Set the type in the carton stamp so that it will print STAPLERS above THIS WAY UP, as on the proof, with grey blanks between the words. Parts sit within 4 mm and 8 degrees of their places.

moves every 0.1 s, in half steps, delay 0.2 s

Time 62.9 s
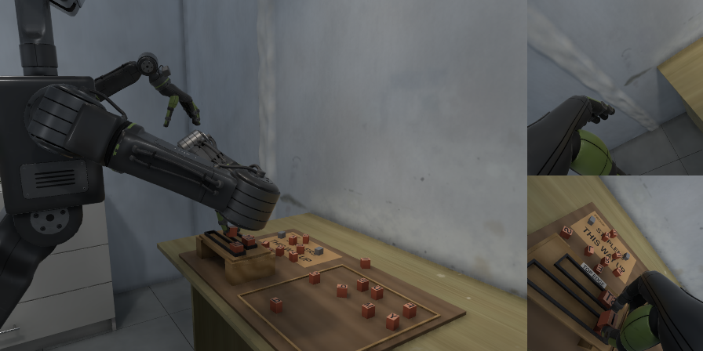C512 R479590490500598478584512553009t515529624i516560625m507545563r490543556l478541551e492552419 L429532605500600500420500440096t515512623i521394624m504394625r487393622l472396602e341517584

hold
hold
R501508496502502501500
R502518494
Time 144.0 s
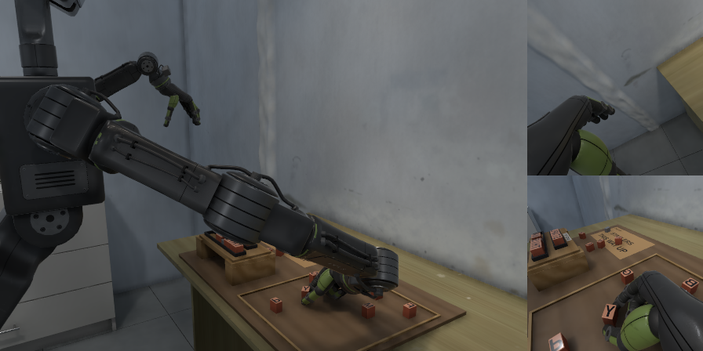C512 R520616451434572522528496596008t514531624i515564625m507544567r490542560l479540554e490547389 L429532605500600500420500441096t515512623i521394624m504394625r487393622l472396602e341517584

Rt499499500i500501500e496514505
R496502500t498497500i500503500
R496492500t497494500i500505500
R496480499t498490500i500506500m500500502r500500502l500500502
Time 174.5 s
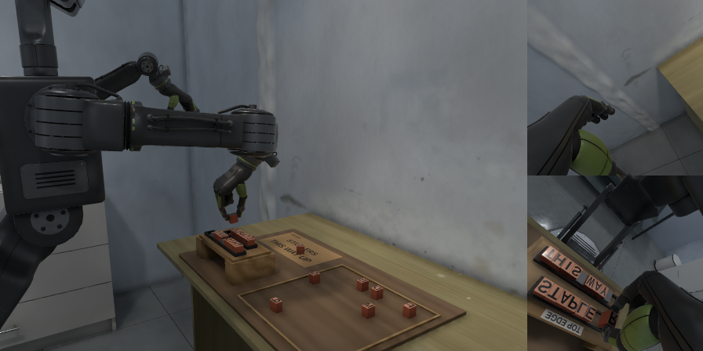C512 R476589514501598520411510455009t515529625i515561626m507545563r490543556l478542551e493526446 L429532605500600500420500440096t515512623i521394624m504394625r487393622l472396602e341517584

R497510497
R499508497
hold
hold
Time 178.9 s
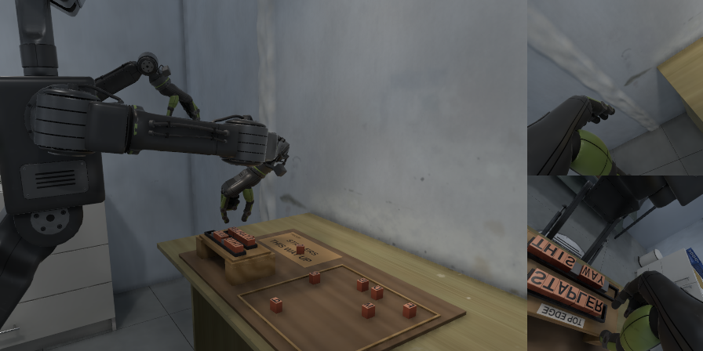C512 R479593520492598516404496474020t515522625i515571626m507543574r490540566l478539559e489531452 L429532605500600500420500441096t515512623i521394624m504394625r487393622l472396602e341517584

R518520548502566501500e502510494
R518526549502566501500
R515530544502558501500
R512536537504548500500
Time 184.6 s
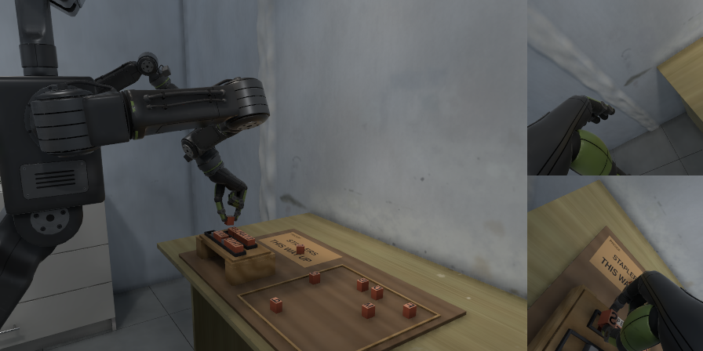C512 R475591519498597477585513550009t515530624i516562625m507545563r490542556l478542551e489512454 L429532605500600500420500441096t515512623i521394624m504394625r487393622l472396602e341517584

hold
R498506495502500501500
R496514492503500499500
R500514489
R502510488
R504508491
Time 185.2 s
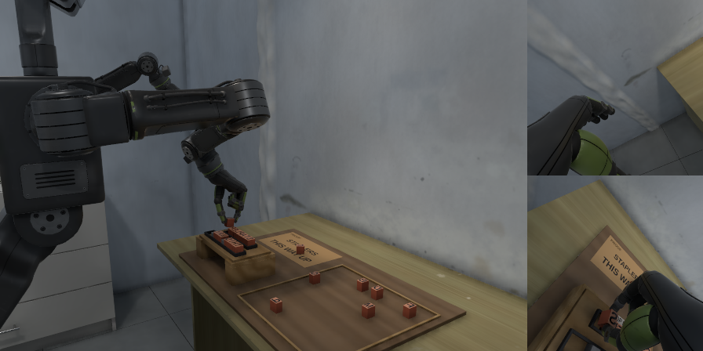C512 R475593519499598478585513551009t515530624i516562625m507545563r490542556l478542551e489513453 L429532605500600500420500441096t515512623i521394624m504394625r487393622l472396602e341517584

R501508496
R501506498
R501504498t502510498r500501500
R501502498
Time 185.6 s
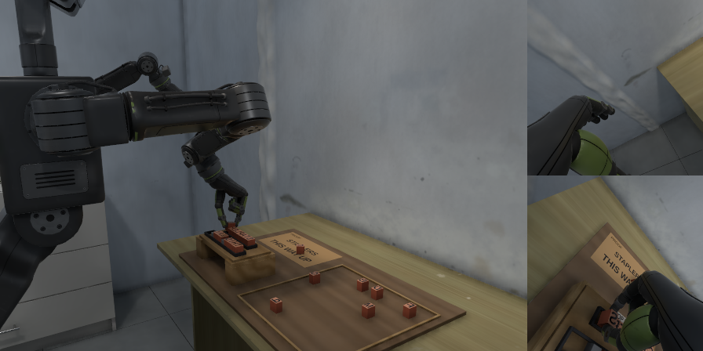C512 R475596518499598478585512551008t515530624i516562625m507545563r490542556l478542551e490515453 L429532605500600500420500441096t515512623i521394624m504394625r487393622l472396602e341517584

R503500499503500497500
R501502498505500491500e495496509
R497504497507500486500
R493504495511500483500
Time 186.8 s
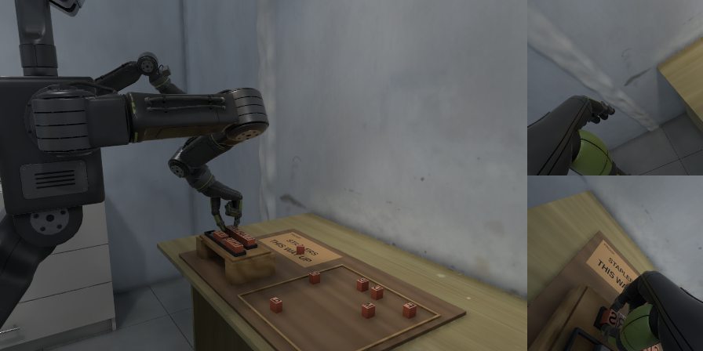C512 R475598517513598487586495551009t516530624i516562625m507545563r490543556l478542551e489517455 L429532605500600500420500441096t515512623i521394624m504394625r487393622l472396602e341517584

R499496497t500497500i500502500
R499488497t500495500i500504500
R501480498t500495500
R501476496i500503500m500499502r500499501l500499501
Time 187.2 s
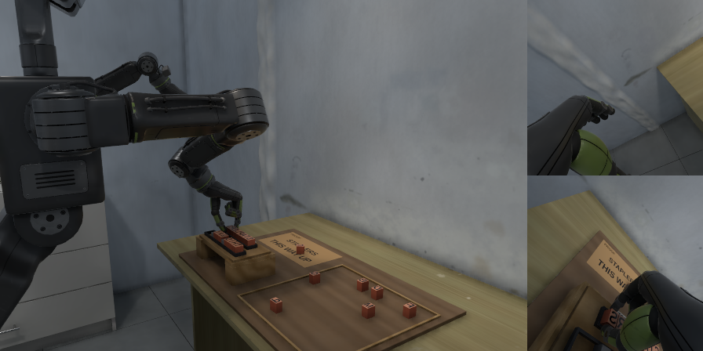C512 R475598517513598487586495551011t516529624i516564625m507545563r490543556l478542551e489517455 L429532605500600500420500441096t515512623i521394624m504394625r487393622l472396602e341517584

R501478496t500497500i500504500m500499505r500500503
R510482497500504500500m500500506r500499504l501498505
R524486498502510501500m500500506r500497505l501499504
R547494500506518502500i500501500m500500506r500498506
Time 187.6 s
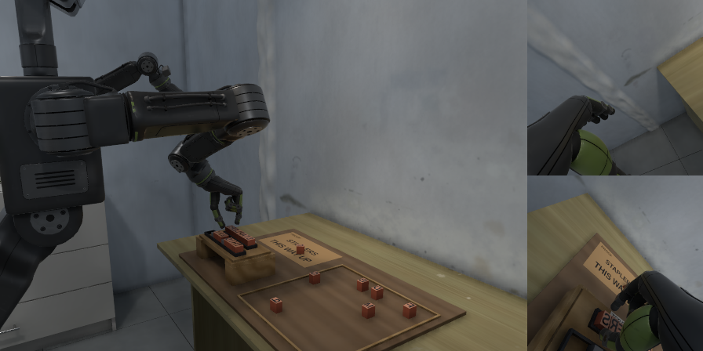C512 R475594517513598487586495551017t516524624i516568625m507544565r490542557l478541552e489515454 L429532605500600500420500441096t515512623i521394624m504394625r487393622l472396602e341517584

R568504500507526503500t499499500m499499505l501499503e507506486
R596516502509536504500r500501503e508516484 Le500500500
R614522504512544502500r500500502l501499503e507530486 Le497494501
R620528504515548501500l500500502e502536494
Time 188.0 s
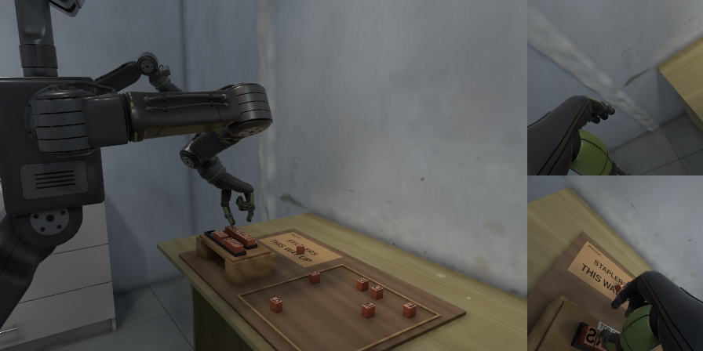C512 R485593518510599489592495539020t516523624i515571625m507544573r490540564l479539556e491515451 L429532605500600500420500440096t515512623i521394624m504394625r487393622l472396602e341517584

R617538501515546501500e497542503
R602538502513540500500e491540514
R581536500511532500500
R551530500507522498500
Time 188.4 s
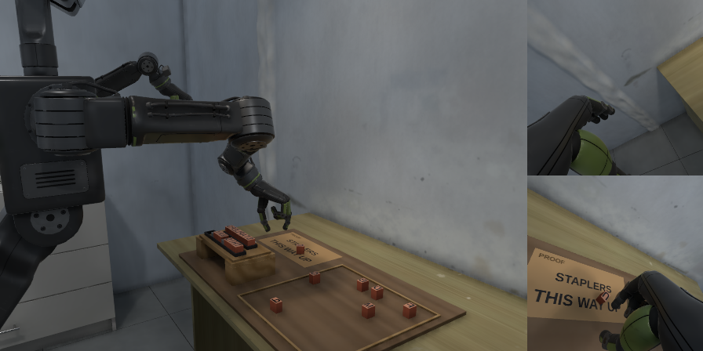C512 R510600519505600495600495505020t515522624i516571625m506543574r490540566l479539559e492522449 L429532605500600500420500440096t515512623i521394624m504394625r487393622l472396602e341516584

R530522500505514498500
R513512500
hold
hold
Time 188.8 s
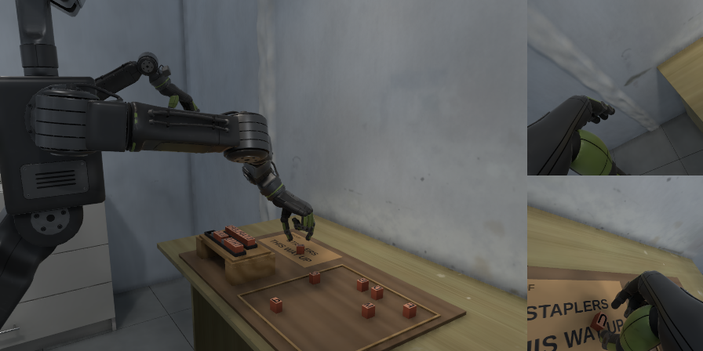C512 R523608519505600499599495486020t515522624i516571625m506543574r490540566l479539559e489530452 L429532605500600500420500441096t515512623i521394624m504394625r487393622l472396602e341517584

hold
hold
R498504499
R497512501500498500500
R497520501
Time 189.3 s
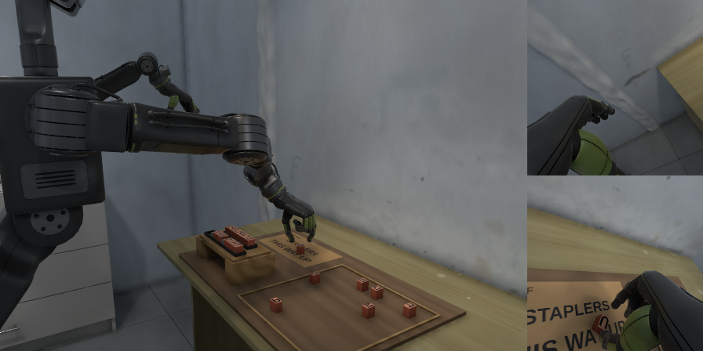C512 R523608519505600499599495486020t515522624i516571625m506543574r490540566l479539559e489530452 L429532605500600500420500441096t515512623i521394624m504394625r487393622l472396602e341517584

R500522500t500505500i499496500
R499516497
R499508497i499495500
R499502497t500504500i500495500
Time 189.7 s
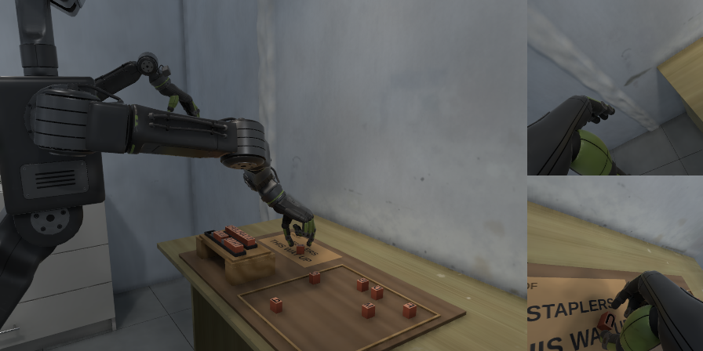C512 R523613520505600499599495487019t515523624i515570625m506543574r490540566l479539559e488533453 L429532605500600500420500441096t515512623i521394624m504394625r487393622l472396602e341517584

Rt500504500i500495500
Ri501494500
Rt500504500i501494500
Rt500502499i500496499
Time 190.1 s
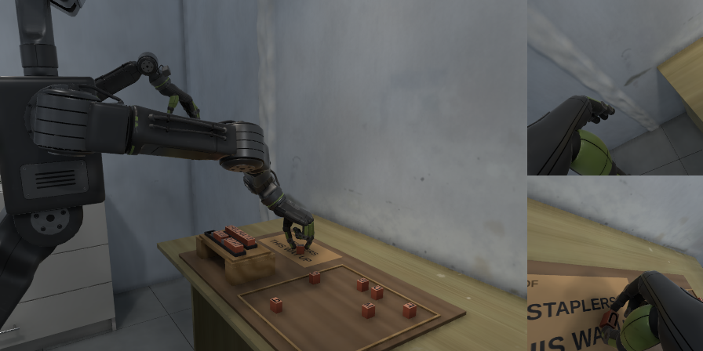C512 R523614520505600499599495487010t515529624i515565626m506543574r490540566l479539559e487534454 L429532605500600500420500441096t515512623i521394624m504394625r487393622l472396602e341517584

Rt501507498i501493497m500500498r500500498l500501498
R499496497t501510497i501491496m500500497r500500497l501500497
R499484497i501492497l501501497
R499468497501498498500t501511498i501491498m500500497r500500497l501501498
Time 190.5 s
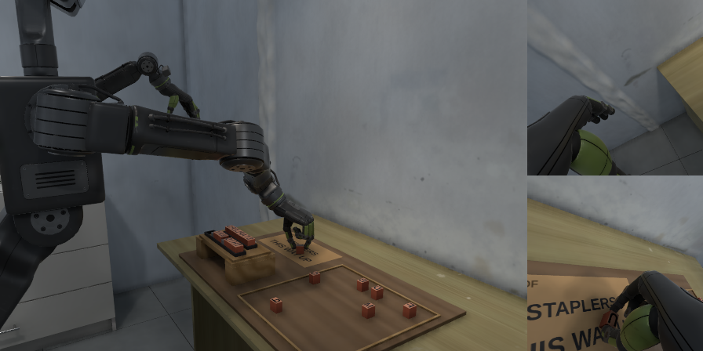C512 R523614520505600499599495487009t515529624i515562625m506544574r490540566l479539559e487534454 L429532605500600500420500441096t515512623i521394624m504394625r487393622l472396602e341517584

R495464496500492500500m500500497r500500497l501501498
R491466495500484500500m500500497l500500498e515470482
R483468494499470502500m500500497r500500497l500500498e520464469
R475470493499456502500e524466458
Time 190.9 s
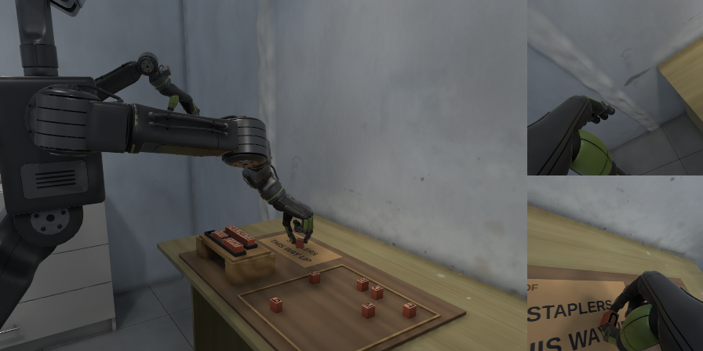C512 R523609520505600499599495490008t515530624i515562625m506544570r490540562l479540555e489531452 L429532605500600500420500441096t515512623i521394624m504394625r487393622l472396602e341517584

R467472492501440503500m500500497r500501497l500501498e527466444
R459474491499428504500e526470441
R456472492499424504500m500500497r500501498l500501498e522470442
R454476491499420504500e518472445
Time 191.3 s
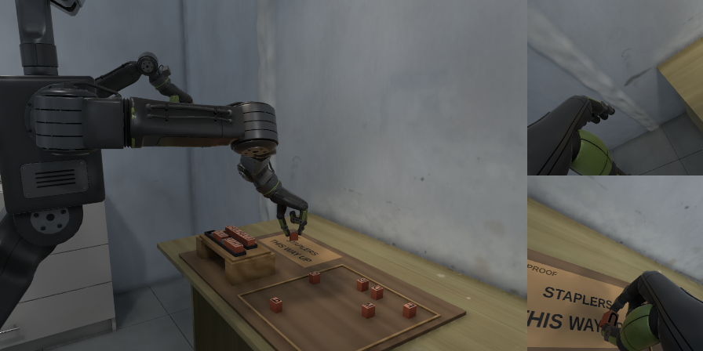C512 R517602519504600501596496529008t515530625i515562626m506544566r490541558l479541553e496521439 L429532605500600500420500440096t515512623i521394624m504394625r487393622l472396602e341516584

R455472494499420504500e511468453
R458478493499422504500m500501499r500501499e506464466
R460480493499424502500
R460482493497428501500
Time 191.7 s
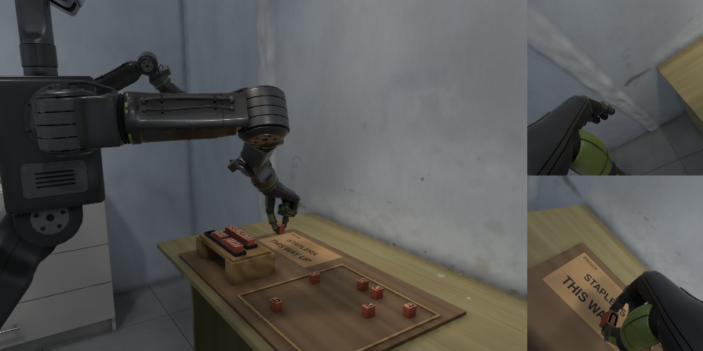C512 R508597518501600500568499573008t515530625i515562626m506544564r490541557l478541551e498516430 L429532605500600500420500441096t515512623i521394624m504394625r487393622l472396602e341516584

R463480495497434501500r499502499
R467482496498440499500
R470486495498442499500e506536483
R466488494498436499500e510576474
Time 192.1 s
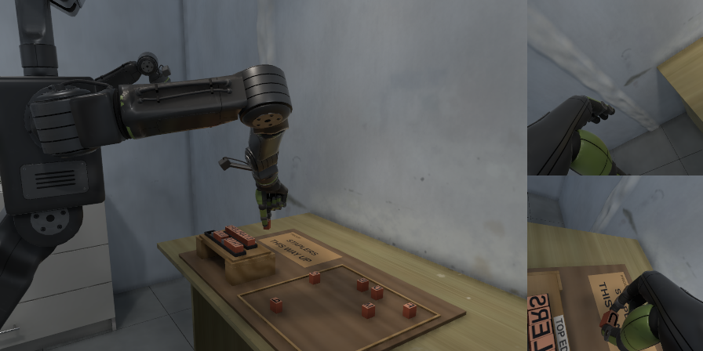C512 R499594517499600499520502598008t515530625i515562626m506545563r490542556l478541551e498508427 L429532605500600500420500441096t515512623i521394624m504394625r487393622l472396602e341517584

R460490492496430499500
R458488493496424499500
R455488494496420499500
R453492493497420497500
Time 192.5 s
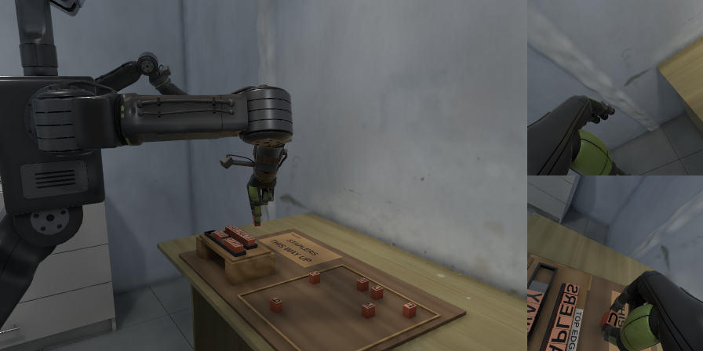C512 R492591517501600497473504596008t515530625i515562626m506545563r490543556l478541551e499518424 L429532605500600500420500441096t515512623i521394624m504394625r487393622l472396602e341517584

R453494493497420497500e488516549
R456496492497420497500e485510556
R456498492499420497500e483508558
R454502491499420497500e479506561
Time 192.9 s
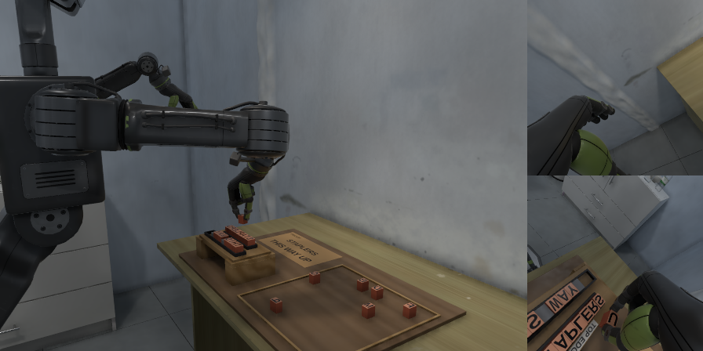C512 R482589516504600495424506564008t515530625i515562626m506545563r490543556l478541551e498524431 L429532605500600500420500441096t515512623i521394624m504394625r487393622l472396602e341516584

R454500491500420496500e478500560
R456502492500420496500e474498563
R456504492500422496500
R462504492500434496500
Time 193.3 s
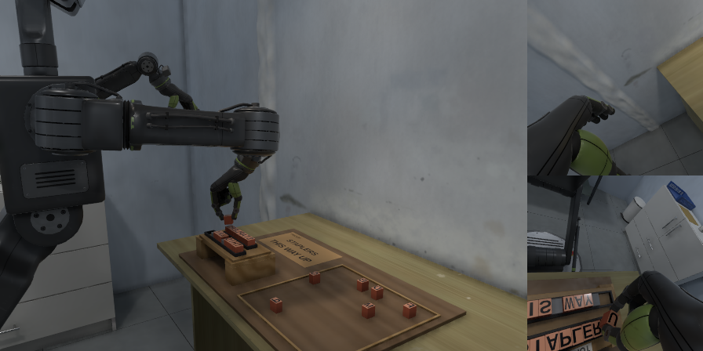C512 R471590514508600500400508501008t515530625i515562626m506545563r490543556l478541551e492525447 L429532605500600500420500441096t515512623i521394624m504394625r487393622l472396602e341517584

R471502493500446496500
R479504492501462498500
R487504495500476500500
R493502497500488500500
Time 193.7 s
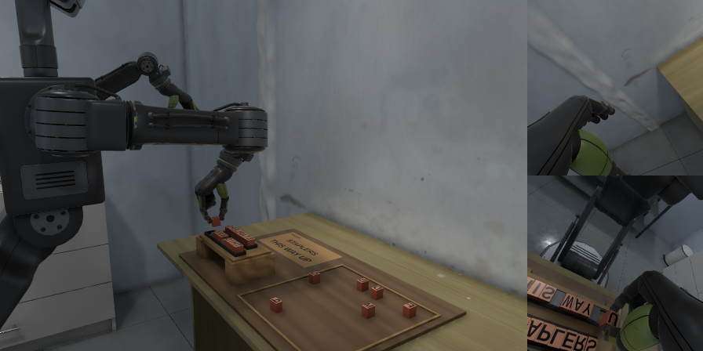C512 R464591514510599504411511456008t515530625i515562626m506545563r490543556l478541551e488525454 L429532605500600500420500441096t515512623i521394624m504394625r487393622l472396602e341517584

hold
hold
R500508494501498496500
R501518492e498500506
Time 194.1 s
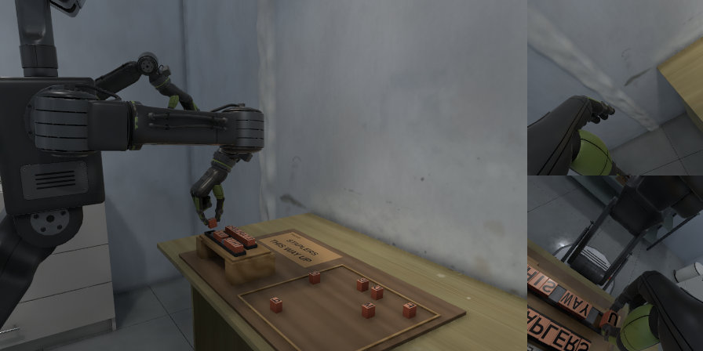C512 R462591514509599505415511449008t515530625i515562626m506545563r490543556l478541551e488526456 L429532605500600500420500441096t515512623i521394624m504394625r487393622l472396602e341517584

R502520494501498496500e497504503
R501514496e497508503
R499510497500500500500e497506503
R499504497
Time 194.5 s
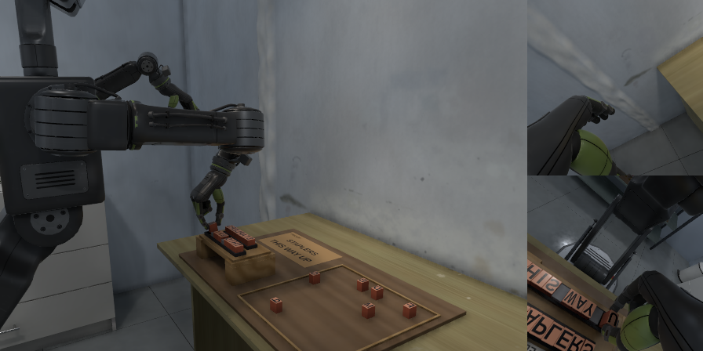C512 R463595513512599506416513448008t515530625i515562626m506545563r490543556l478541551e488526456 L429532605500600500420500441096t515512623i521394624m504394625r487393622l472396602e341517584

R497500497499500502500
R496500494499500504500
R501502496495500509500
R505504498491500514500
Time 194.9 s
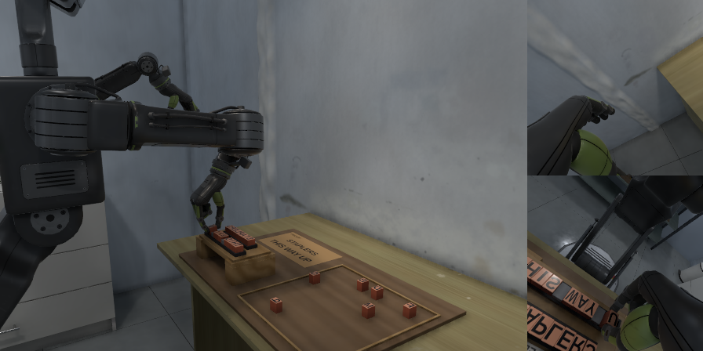C512 R462596513511599505416512448008t515530625i515562626m506545563r490543556l478541551e487527456 L429532605500600500420500440096t515512623i521394624m504394625r487393622l472396602e341517584

R506504500489500517500
R508504501491500518500
R504502500494500511500
hold
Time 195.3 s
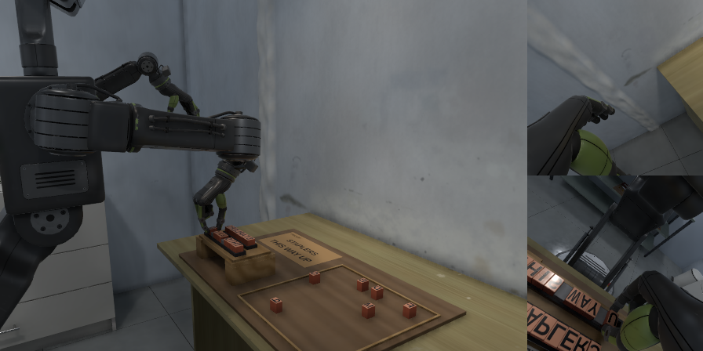C512 R463597513500600498415499447008t515530625i515562626m506545563r490543556l478541551e484531459 L429532605500600500420500441096t515512623i521394624m504394625r487393622l472396602e341517584

hold
hold
R501502496t501505499i501495499
Rt500499500i500499500
Rt500498500i500502500
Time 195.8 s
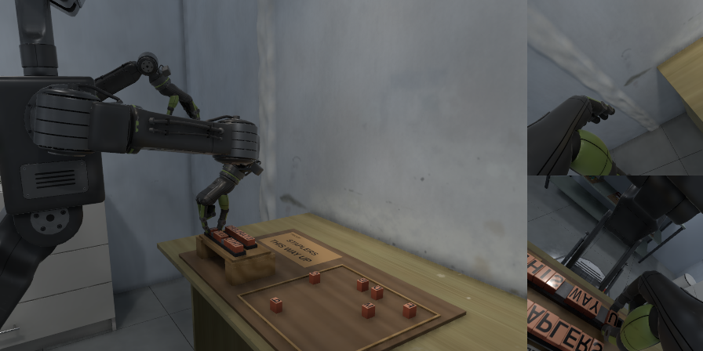C512 R463598513497600496415495447008t515530625i515562626m506545563r490543556l478541551e484532460 L429532605500600500420500441096t515512623i521394624m504394625r487393622l472396602e341517584

R501498498t500496500i500504500
R501490498t500494500i500507500m500500502r500499502l500499502
R499482497t500496500m500501504r501496504l501497503
R497478497i500503500m500499504r500499505l501498505
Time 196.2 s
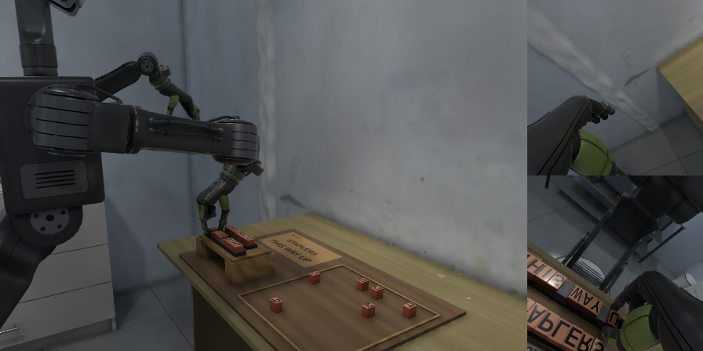C512 R464598513497600496415495447013t515527625i515566626m506545563r490543556l478541551e484532460 L429532605500600500420500441096t515512623i521394624m504394625r487393622l472396602e341517584

R500476496t500498500i500502500m500499505r500499503
R504478489500506500500r500501504
R510482478500512500500r500501503l500500502
R521484461500522500500m500500502r500500503e533488446
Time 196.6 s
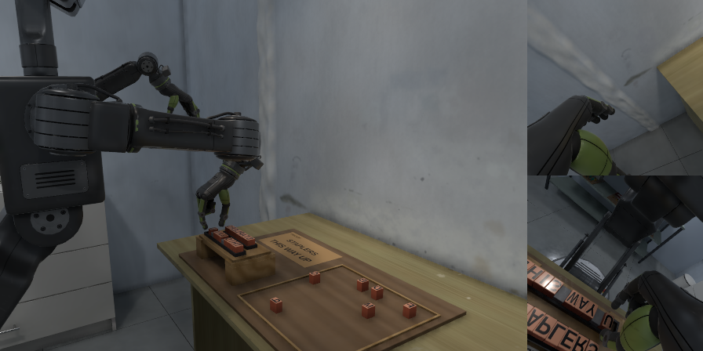C512 R464594513497600496415496448019t515523625i515571626m506544569r490541561l479539556e485530459 L429532605500600500420500441096t515512623i521394624m504394625r487393622l472396602e341517584

R530488443502534501500m500500502l500500502e545488419
R542492422501546503500m500500502e550494389
R551496408501554503500m500500502r500499501l501500502e545496368
R556500401502560501500m500500502r500499501e534496357
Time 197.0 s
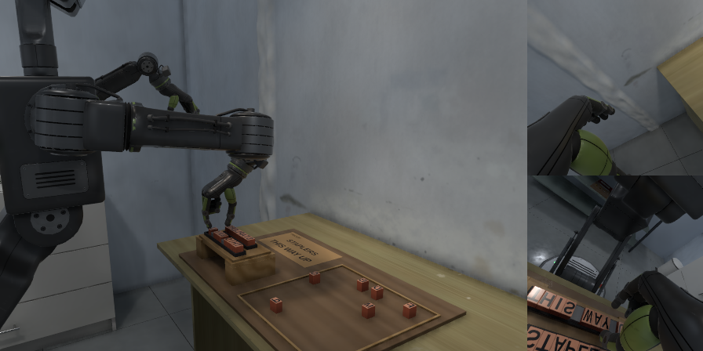C512 R469591503497600498406496466020t515523625i515572626m506544571r490541564l478539558e492528447 L429532605500600500420500441096t515512623i521394624m504394625r487393622l472396602e341517584

R557506400499560502500m500500502r500499501e518498355
R556512401499558502500m500500502r500500501e503504362
R555516403502560501500e489502364
R555522403502560501500e478498370
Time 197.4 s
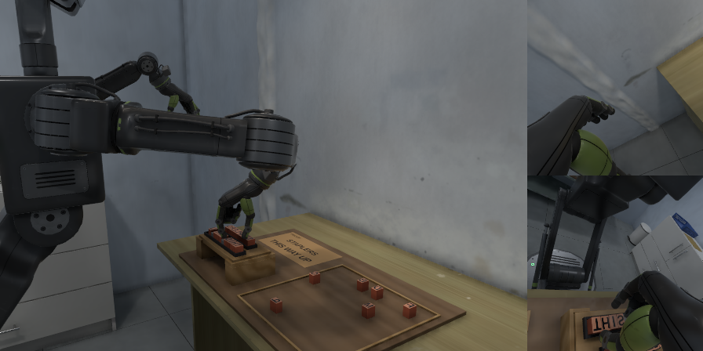C512 R482592482495600499401496511020t515522625i515572626m506544573r490540565l479539560e499527416 L429532605500600500420500441096t515512623i521394624m504394625r487393622l472396602e341516584

R557530400500560500500
R556534401500558500500
R555536405502556501500
R547536421502548501500
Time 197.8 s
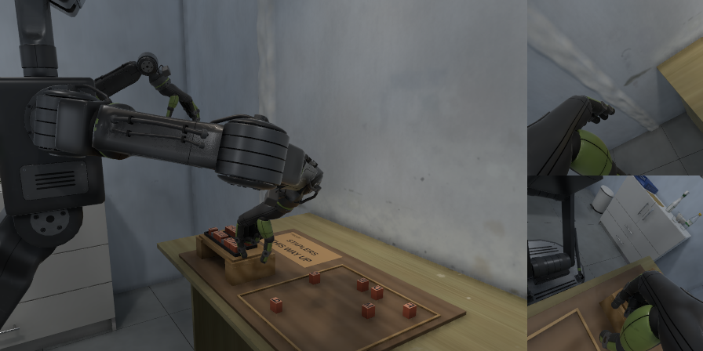C512 R494598461496600502416496553020t515522625i515572626m506544574r490540566l479539560e495527387 L429532605500600500420500441096t515512623i521394624m504394625r487393622l472396602e341517584

R537534437500540500500
R525528456501526498500
R514522473501516498500
R507512488
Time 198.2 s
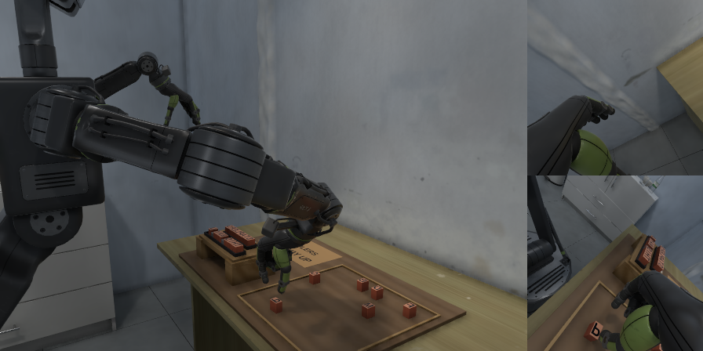C512 R503606444497600504438495579020t515522625i515572626m506544574r490540566l479539560e486528370 L429532605500600500420500441096t515512623i521394624m504394625r487393622l472396602e341517584

hold
hold
hold
hold
hold
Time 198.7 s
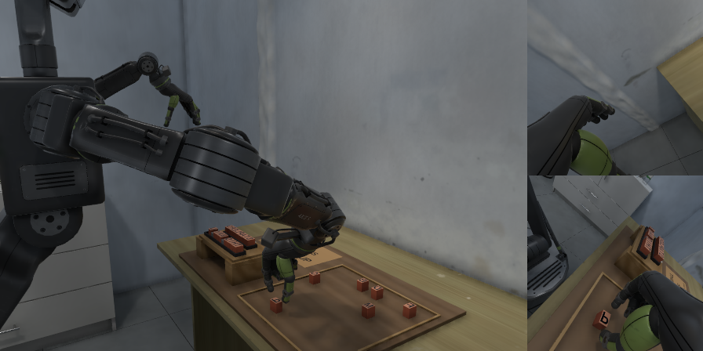C512 R505608442497600504442495581020t515522625i515572626m506544574r490540566l479539560e484529368 L429532605500600500420500441096t515512623i521394624m504394625r487393622l472396602e341517584

R495504502e504498506
R492512504500498500500e508498512
R494520504e507506511
R497524501t500506500i500493500
R499520497
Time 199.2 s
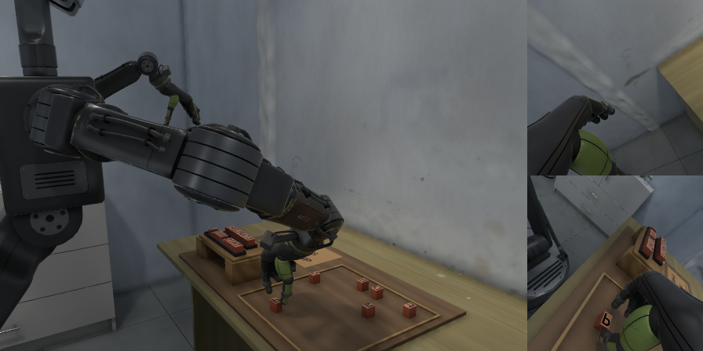C512 R504610443497600504441495581020t515522625i515572626m506544574r490540566l479539560e485528369 L429532605500600500420500441096t515512623i521394624m504394625r487393622l472396602e341517584

R499510497500500500500t500506500i500492500
Rt500505500i500492500
Rt500505500i500492500
Rt500502499i500495498
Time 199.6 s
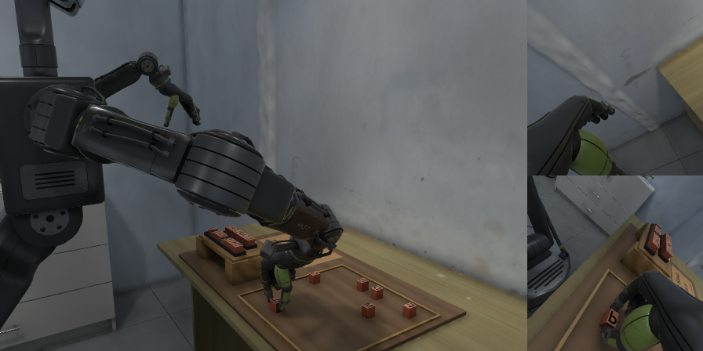C512 R503614443497600504441495581010t515528625i515564626m506544574r490540566l479539560e485531370 L429532605500600500420500441096t515512623i521394624m504394625r487393622l472396602e341517584

Rt501507498i502492497m500500498r500500499l500500499
Rt501511496i502489495m500500497r500500497l500500497
Rt501512497i501490497l501500497
Rt501512497i501490497m500500497r500500497
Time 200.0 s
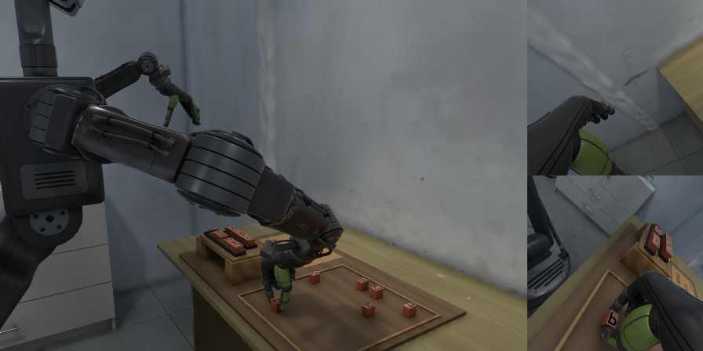C512 R504614443497600504441495581009t515528625i516561626m506544573r490540565l479539559e485531370 L429532605500600500420500441096t515512623i521394624m504394625r487393622l472396602e341517584

R498486499t501511497m500500497r500500497l501501497
R497470501t501511497i502489497m500500497
R493458508500494500500m500500497r500500497l500500498
R487454518498488499500m500500497r500500497l500500498
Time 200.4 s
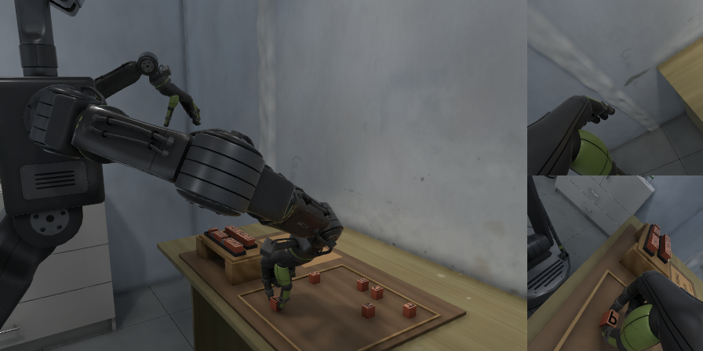C512 R504612443497600504441495581008t515529624i515561626m506544570r490540561l479540555e485530370 L429532605500600500420500441096t515512623i521394624m504394625r487393622l472396602e341517584

R475450538498478499500
R464450557497466497500m500500497r500501498l500501498
R452450578495454496500e541484569
R441450593496446494500
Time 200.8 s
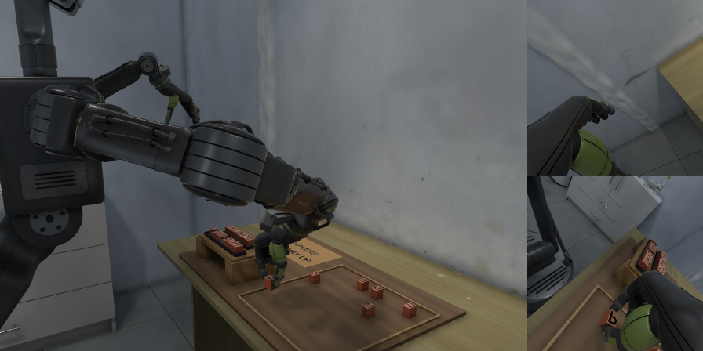C512 R500602449497600502431496573008t515530624i516561626m507544567r490540558l479540553e487528371 L429532605500600500420500440096t515512623i521394624m504394625r487393622l472396602e341517584

R438454598496444494500m500501498r499501499l500501499
R436460598496442494500
R436468598498442493500e527486634
R436476596500442494500m500500499r500501499l500501499
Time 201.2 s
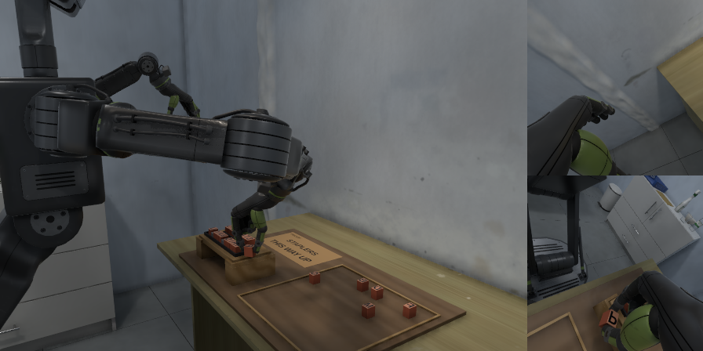C512 R488592470501600499408502539008t515530624i516561626m507545564r490541557l479541552e496525390 L429532605500600500420500441096t515512623i521394624m504394625r487393622l472396602e341517584

R438482596500442494500
R438490596501442492500
R438496596503442493500e471494647
R439500595503444493500
